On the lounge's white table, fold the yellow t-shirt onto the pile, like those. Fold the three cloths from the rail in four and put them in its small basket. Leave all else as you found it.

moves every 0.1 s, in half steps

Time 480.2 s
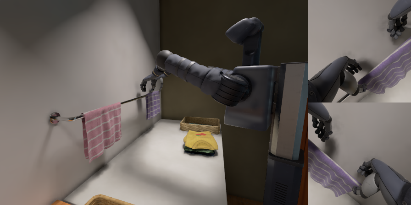C509 R506526590487599505404486524043t515518624i521576626m504576625r488576622l472578609e608494553 L488526545487599505587513453043t515482625i521424625m504424625r487424622l472422609e515478450

R498536501 L497536499
R500526500 L500524500
L499514498
L502504499
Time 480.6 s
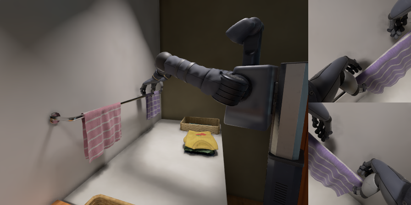C509 R505532590487599505404486524043t515518624i521576626m504576625r488576622l472578609e608497554 L488532545487599505587514453043t515482625i521424625m504424625r487424622l472422609e514480450

hold
hold
R500500500
hold
Rt500505500i500495500m500495500r500495500l500496500 Lt500494500i500505500m500505500r500505500l500504500
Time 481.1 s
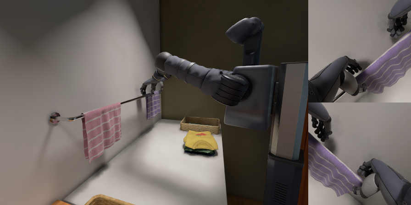C509 R505532590487599505404486524043t515518624i521576626m504576625r488576622l472578609e608497554 L488532545487599505587514453043t515482625i521424625m504424625r487424622l472422610e514480450

hold
Rt500505500i500494500m500495500r500495500l500496500 Lt500494500i500505500m500505500r500505500l500504500
Rt500505500i500494500m500495500r500494500l500496500 Lt500495500i500505500m500505500r500506500l500504500
Rt500504500i500494500m500495500r500495500l500496500 Lt500496500i500505500m500505500r500506500l500504500
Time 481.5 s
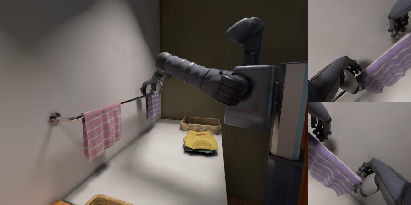C509 R505532590487599505404486524031t515524624i521569626m504570625r488570622l472573609e608497554 L488532545487599505587514453031t515476625i521430625m504430625r487430622l472427610e514480450

Rt500504500i500494500m500495500r500494500l500495500 Lt500496500i500505500m500505500r500506500l500505500
Rt500505500i500494500m500495500r500494500l500495500 Lt500495500i500505500m500505500r500506500l500505500
Rt500505500i500494500m500495500r500494500l500495500 Lt500495500i500505500m500505500r500506500l500506500
Rt500505500i500494500m500495500r500494500l500494500 Lt500495500i500505500m500505500r500506500l501506500
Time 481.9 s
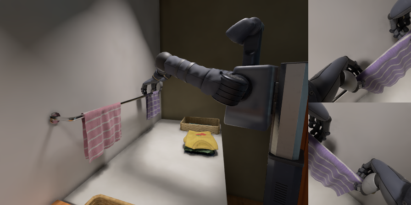C509 R505532590487599505404486524019t515529625i521562626m504564625r488563622l472567610e608497554 L488532545487599505587514453019t515471625i521436625m504436625r487438622l472433610e514480450

Rt500505500i500494500m500495500r500494500l500494500 Lt500495500i500505500m500505500r500506500l501506500
Rt500506500i500493500m500495500r500494500l501494500 Lt500494500i500507500m500505500r500506500l500506500
Rt500503499i500491499m500494500r500494500l501494500 Li500508499m500506499r500506500l500506500
Ri500495498m500493499r500494499l500494500 Lt500497499i500503499m501506499r500507499l500506500
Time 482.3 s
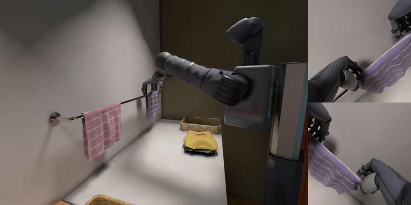C509 R505532590487599505404486524017t515528626i522560627m504560626r487557623l473560610e608497554 L488531545487599505587514453017t515471626i521438627m503440626r487443623l472440610e514480450

Rm500493499r500493499l500494500 Lm501507499r500508499l500506500
Rm501492499r500492499l500494500 Lr501504499l500506500
R504502498t501510498i499492498m501497498r501497499l500495500 Lt500490498i500505499m500502499r501504498l500502500
Rt501516496i499490497m501496497r501495498 L504504498500500500500t501485497i499507499m500503498
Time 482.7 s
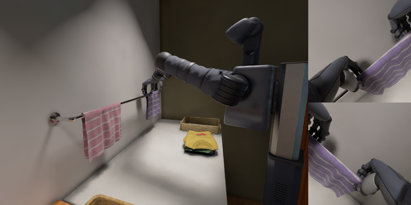C509 R505532590487599505404486524017t515526625i521559626m504557627r486554624l472553610e608497554 L488532545487599505587514453017t515472626i521439626m504442627r487444623l472447610e514480450

Rt502520495i499488497m500495497r501494497 Lt501480495i499509497m500504497r501505498
Rm500494497r501495498 Lt501480494i499510496r501505498
Rr501494498 Lt501480494
Li500510497m500505498
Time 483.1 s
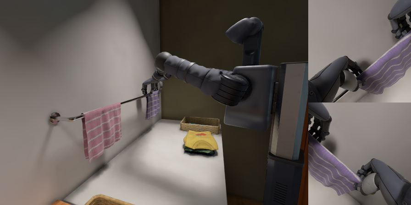C509 R505532590487599505404486524016t515527625i521559627m503558626r487555623l472551610e608497554 L488532545487599505587514453015t515471625i521439625m504442626r487444623l472446610e514480450

Ri499487496
hold
hold
R504500498t501517496i499489496m501495498r501496498l500501500 L504500498t501483495i499508498m501503498r501504498l500499500
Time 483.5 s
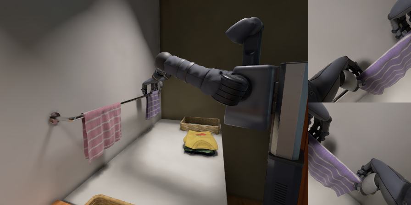C509 R505532590487599505404486524016t515527625i521559627m503558626r486555623l472551610e608497554 L488532545487599505587514453015t515470625i521440626m504442626r487444623l472446610e514480450

R504496498t501513497i499494497m501498498r501499498l500505500 L504496498t500488497i499505499m501501499r500500498l500495500
R504494498t500500499i500507499m500509499r501509499l499516500 L504494500t500502499i500493500m500490500r500490499l500489500
R504492498t500504499i500506500m500503499r501507499l501510500 L504492498t500499499i500498499m500496500r500494499l500495499
R504488498t500496499i500511498m500511499r501509499l500512500 L502490499t500506499i500491499m500490500r501488499l500488500
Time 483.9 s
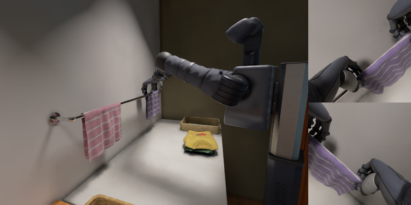C509 R506531590487599505404486524020t515529624i521563626m504563625r487561622l472563610e608496554 L488531545487599505587514453020t515470625i521436626m504436626r487437622l472438609e514479450

R502490499t500499500i500503499m500503500l501506499 L499492498t500502500i500498500m500498500r500496500l500493500
R500494500t500497500i500502499m500504500r500505499l500506499 L500494500t500503500i500497500m500497500r500496500l500493500
R500494500t500502500r500501500l500501500 L500494500t500498500i500502500m500502500r500502500l501500500
R502492499t501507499i500498500m500499500 L502492499l500501500
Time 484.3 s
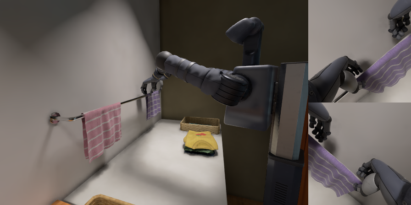C509 R506529590487599505404486524026t515527624i521567625m504568625r488567621l472569609e609496554 L488529545487599505587514453025t515473624i521433625m504433626r487432622l472431609e514479450

R502492499t500504500i500497500m500496500r500497500l500497500 L502492499t500496500i500504500m500504500r500504500l500503500
R502492499t500502500i500499500m500499500l500497500 L502492499t500495499i500501499m500501499
R500494500t500505499i500497499m500498499r500495500l500496500 L502492499t500497500i500503500m500503500r500503500l500504500
R500494500t500499500i500499500m500499500 L500492500i500501500m500501500r500503500
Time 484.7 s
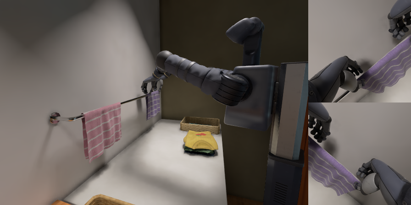C509 R506528590487599505404486524019t515532624i521565625m504566625r488564621l472566609e608495554 L489528545487599505587514453018t515468624i521436625m504436625r487436622l472434609e515478450

R501494497t500502500i500498500m500498500r500496500l500496500 L500494500t500495499i500503500m500502500r500504500l500504500
R502492499t500499501m500498501 L502494499t500497500i500504500m500505500
R502492499t500502501i500496500m500495500r500496500l501495500 L502492499t500496500r500505500l500504500
R502492499t500503500i500496500m500495500 L502492499i500504500m500505500r500503500
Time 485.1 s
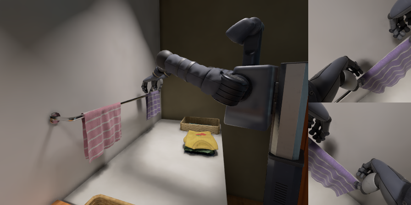C509 R506526590487599505404486524015t515533624i521563625m504563626r488559621l472561609e609494554 L489526545487599505587514453010t516465624i521440625m504440625r487441622l472439609e515478450

R502494499t500504500i500496500m500494500r500495500l500494500 L502492499t499497500i500504500m500505500r500505500l500506500
R500494500t500505500i500496500m500495500r500495500l500495500 L501494497t499496500i500504500m500505500r500505500l501506500
R500494500i500496500m500495500r500495500l500495500 L499494498i500504500m500505500r500505500l501506500
Rt500504500i500496500m500494500r500496500 L500496500t500496500i500504500m500505500r500504500
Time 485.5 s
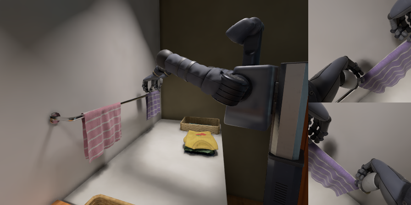C509 R506525590487599505404486524004t515538625i521557625m504556626r488554622l472555609e608494553 L489525545487599505587514453001t515461624i521444625m504446625r487447622l473445610e515477449

Rt500505500i500495500m500495500l500498500 Lt500496500i500505500
Rt500505500i500495500 Lt500499500i500501500m500501500
Rt500502500 Lt501494498i500503499m500502499
Rt500502499i500499499m500499499 Lt501492497i500504498
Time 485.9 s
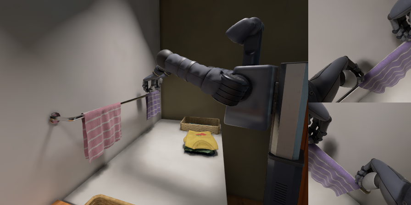C509 R506525590487599505404486524000t515541625i521553626m504551626r488551622l472553609e608494553 L489525545487599505587514453000t515458624i521447625m504449625r487449622l473447609e515477450

R502500499502500505500t500497499i500505500m500505500r499505501l499505500 L501500497502500505500t501499499i500499500m500497500r500495500l499495500
R505502498504500509500t500487500i500511501m500511500r500511500l498513501 L505502496504500509500t500512501i500486502m500490501r500489500l499486501
R504510498503500507500t500480500i500519500m500521500r500523501l500518500 L504510498503500507500t500520501i500483501m500477502r500477501l500484500
R500518500t500482500i500514500r500518500 L501518502t500520501i500484500m500482501r500483500l500487500e501502502
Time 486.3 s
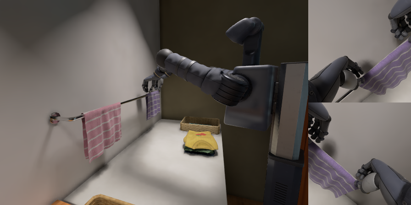C509 R507526590482598507405481524016t515531625i521563626m504561625r488562622l471564610e612495556 L489526545483598507587519453014t515467624i521437627m504439626r487438622l472435610e515477449

R494528501i500510499m500512500 L495528502i500490499m500489499r500489499l501492499e500506504
R492532501r500503499l501506499 L492532501m500496498r500497499l500493499
R493530503 L493532503m500498499
R496526502 L495526502l500497500
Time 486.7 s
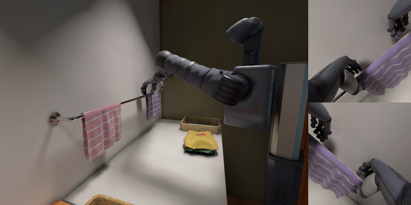C509 R505532590482598507405481524037t515521624i521573625m504573625r487573622l472574609e612498556 L488532545483598507587519453037t515479625i521427626m504427625r487427621l472426609e514479450

R498518501 L498516501
R500510500 L499510498
hold
L500502500
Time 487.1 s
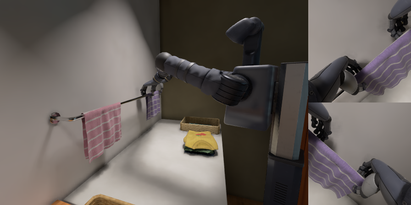C509 R505535590482598507405481524038t515520624i521573625m504573625r488574622l472575609e611499556 L488535546482598507587519453038t515480625i521427626m504427625r487427621l472425609e514480450

R500500500
hold
Rt500504500i500497500m500496500r500496500l500495500 Lt500494500i500505500m500504500r500504500l500504500
Rt500505500i500496500m500495500r500495500 Li500506500m500505500r500505500l500505500
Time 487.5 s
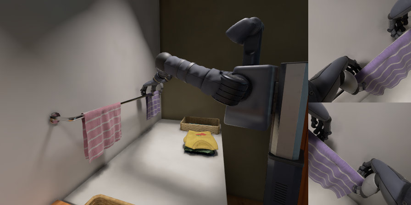C509 R505535591482598507405481524035t515522624i521572625m504572625r488572622l472573609e611499556 L488535546482598507587519453033t515477625i521429626m504429625r487429621l472427609e514480450

Ri500496500m500495500r500495500l500494500 Lt500494500i500506500m500505500r500505500
Rt500504500i500496500m500495500r500495500l500495500 Lt500495500i500506500m500505500r500505500l500505500
Rt500503500i500496500m500495500r500495500l500495500 Lt500495500i500506500m500505500r500505500l500505500
Rt500503500i500496500m500495500r500495500l500495500 Lt500495500i500506500m500505500r500505500l500505500
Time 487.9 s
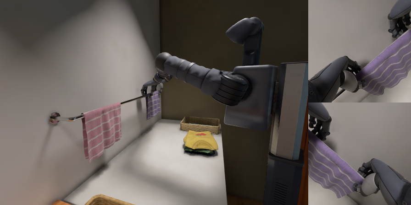C509 R505535591482598507405481524024t515527624i521567625m504565625r488565622l472567609e611499556 L488535546482598507587519453019t515470625i521437626m504435625r487435622l472433609e514480450

Rt500504500i500496500m500495500r500495500l500495500 Lt500495500i500507500m500505500r500505500l500505500
Ri500496500m500495500r500495500l500496500 Lt500495500i500507500m500505500r500505500l500506500
Rt499504500i500496500m500495500r500495500l500496500 Lt500495500i500507500m500505500r500505500l500506500
Rt499504500i500496500m500495500r500495500l500496500 Lt500494500i500507500m500505500r500505500l500506500
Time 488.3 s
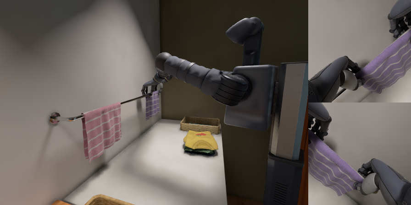C509 R505535590482598507405481524015t515531624i521562625m504559625r488559622l472561609e611499556 L488535546482598507587519453009t515466625i521443627m504441625r487441622l472440609e514480450

Rt500504500i500496500m500495500r500495500l500496500 Lt500494500i500508499m500505500r500505500l500506500
Rt500504500i500495500m500495500r500495500l500495500 Lt500493499i500505498m500505500r500505500l500506500
Rt500504500i500495500m500495500r500495500l500495500 Lt500497499m500505500r500505500l501506500
Rt500505500i500495500m500495500r500495500l500495500 Lm500505500r500505500l501506500
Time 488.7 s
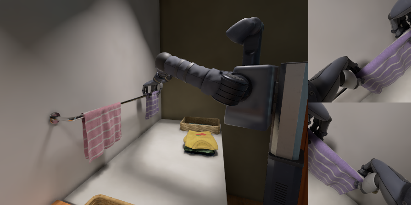C509 R505535590482598507405481524007t515533625i521556625m504554626r487554622l472555609e611499556 L488535546482598507587519454006t515466626i522443627m504447626r487446622l472446610e514480450

Rt500506500i500495500m500494500r500494500l501495500 Lm500506500r500506500l501503500
Rt500502499i500494499m500493499r500493499l501495500 Lm500506500r500506499l501500499
Ri500493499 Lt500491498i499505499m500501499l501502499
Rt500508498i499496499m500497498r501496498l501500500 Lt500485496i499508498m500501498r501504499
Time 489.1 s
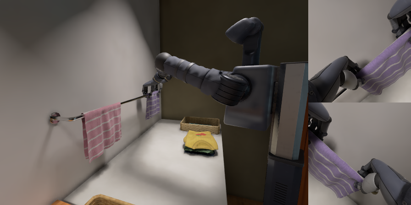C509 R504535591482598507405481523007t515531625i522555627m504550627r486551623l472551609e611499556 L487535546483598507586518453003t515466625i521445626m504451626r486450622l472448609e514480450

Rt501514497i499494498m501497498r501496498l501499500 Lt501481494i499510497m500502497l500501500
R504500498t501519495i499492496m501496497r501496498 Ll501501499
Rt502520494i499491496m501495497 Ll501502499
Ll501502499
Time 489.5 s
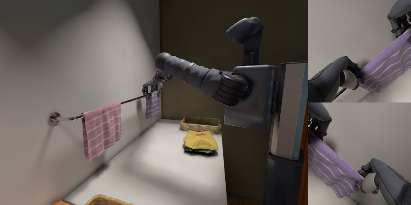C509 R505535591482598507405481523005t515533625i521555626m504550626r487551623l472552610e611499556 L487535546483598507586519453002t515465625i522444627m504450625r487450623l472447609e514480450

Ll500501500
hold
hold
hold
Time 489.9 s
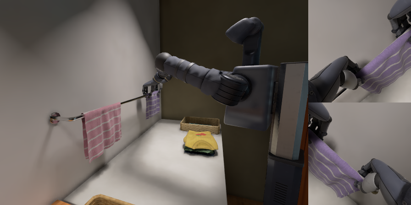C509 R505535591482598507405481523005t515533625i521555626m504550626r486551623l472552610e611499556 L487535546483598507586519453002t515465625i522444627m504450625r487450623l472447610e514480450

Ll501502499
L504496498
L504494498
hold
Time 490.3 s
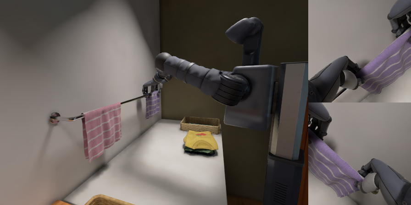C509 R505535591482598507405481523004t515533625i521555626m504550626r486551623l472552610e611499556 L487535546483598507586519453002t515465625i522444627m504450625r487450623l472447609e514480450

Ll501501500
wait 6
R502496499
R504494498 L504492498
L504490498
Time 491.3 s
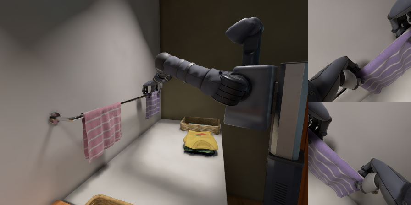C509 R505535591483598507405481523005t515533625i521555626m504550626r486551623l472552610e611499556 L487535546483598507586518453002t515465625i522444627m504450625r487450623l472447610e514480450

R504492498 L505488498
R504490498 L505486498501500502500
R504488498 L505484498
R505486498l500498499 L505482498
R505484496 L505480498
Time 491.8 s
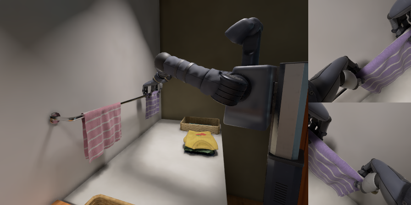C509 R505535591483598507405482523005t516533625i521554626m504550626r487551623l473552610e612499556 L487535546482598507586519453003t515465625i522445627m504450625r487450623l472447610e514480450

R505482496 L507478497
R506480495 L507478497i499510496
R506478495 L506476495
R506478495 L508476494t501481494
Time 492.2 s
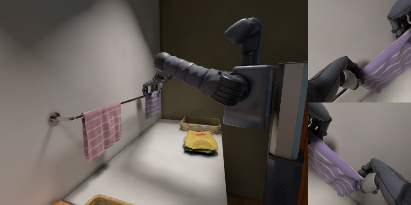C509 R505534591483598507405482523005t516532625i521554626m504550626r487551623l472551609e612499556 L487534546483598507586519453004t515467626i522446626m503450625r487450623l473448610e514480450

R506476495 L508474494
R508476494 L508474494m501504498
R508474494 L510474493
R508472494 L510474493
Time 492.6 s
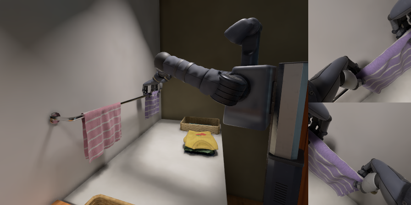C509 R505534591483598507405482524006t517531626i521555626m504550626r487551623l472551609e612499556 L487533546482598507586519453007t516469626i522445626m504448626r487448624l473448609e514479449

Lr501506497
Ll500501500
L511466491
hold
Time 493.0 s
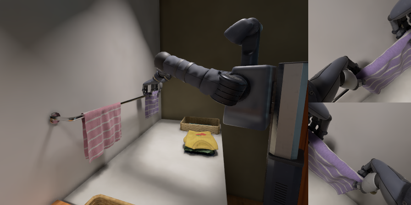C509 R505534591483598506405482524008t518530626i521555626m504551626r486551623l472550609e612498556 L487532546482598507586519453012t516471627i522443627m504446627r486448624l473449609e514479449

hold
Ll500501500
L503508492t500484495i499505498m500503498
Lt500487496m500503499
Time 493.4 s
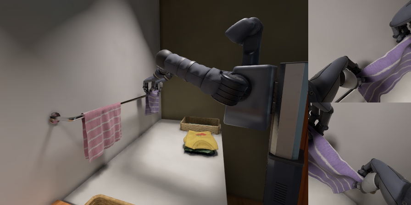C509 R505533591482598507405481524011t517529626i521558627m504554628r486554624l472550609e612498556 L488527546482598508586520453000t516463625i521448625m504450625r488454621l473450609e514477449

Rt499521494m500492496r502493497l500501500 Lt500486495i499507498
Rt499516496i500493498m500496497r502497497l500504500 Lt501485495l500501500
Rt498510498i500497499m500501498r501501497l499506500
Rt498508498i500499499m501503498r501503498l500507500
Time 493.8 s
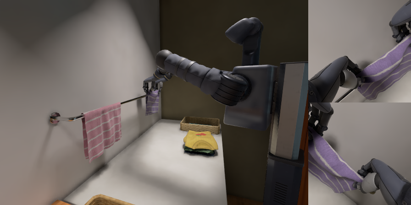C509 R505532591482598507405481524014t517528626i521558627m503556628r487555623l472553609e612498556 L489527546482598508586520453000t516462625i521448626m504450625r488454621l473450609e515477449

Rt498510497i500498498m501501497r501503498l499506500 Lt501485495i500508497m500504498
Rt499511497l500504500 Ll500501500
Rt499508497i500499498m500502498r500504500l500505500
Lm501504498
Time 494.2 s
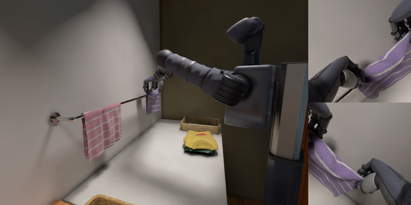C509 R506530590482598507405481524013t515531625i521560625m504559625r488559621l472561609e612497556 L489527545481598508586520453000t516461625i522447626m503450625r488454621l473451609e514477449

Rt499508497
Rt499509498m500500501
Rt500507498i500499499m500501500r500496500l500496500
Rt501510497i500497499m500499500
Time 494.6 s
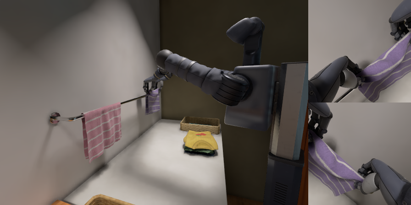C509 R506530590482598507405481524014t515532625i521561625m504560625r487560622l472562609e612497556 L489527545481598508586520453000t516461625i522447626m504450625r488454621l473452609e514477449

Rt501515496i499494498
Rm500498500
Rt501515496
hold
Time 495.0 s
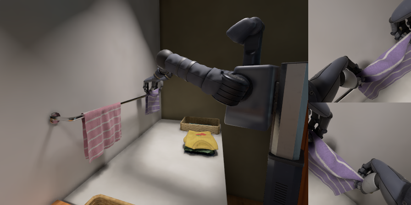C509 R506530590482598507405481524013t515532625i521561625m504559625r487556621l473558609e612497556 L489527545481598508586520453000t516461625i522447626m504450625r488454621l473452609e514477449

hold
Rt501514496i500494499
Rt501513496i500495499r500499500
Rt501512497
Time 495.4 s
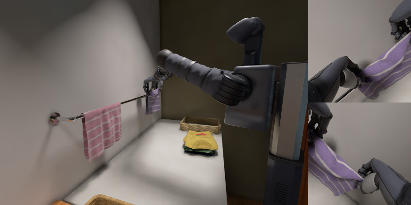C509 R506529590482598507405481524012t515532625i521560625m504559625r487556621l473558609e612497556 L489527545481598508586520453000t516461625i522447626m504450625r488454621l473452609e514477449

Rt501511497l500499500
Rt500510497i500496499
hold
Rt500509498i500497499m500501500
Rt500508498
hold
